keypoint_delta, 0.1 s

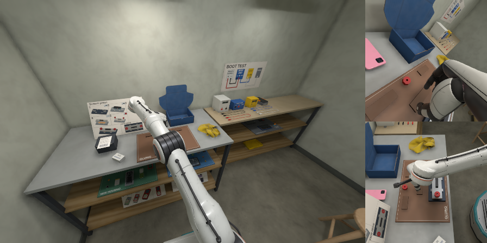R -178 579 757, 1 100 -2, 82 0 58, 25, tips 21 33 177, 22 99 178, 9 62 105, -14 57 94, -30 56 85. Camera 677, 0 55 83, 100 0 0

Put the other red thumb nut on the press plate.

R502500529498500494495500511t499500500i500500500m500500499r500500499l501500499
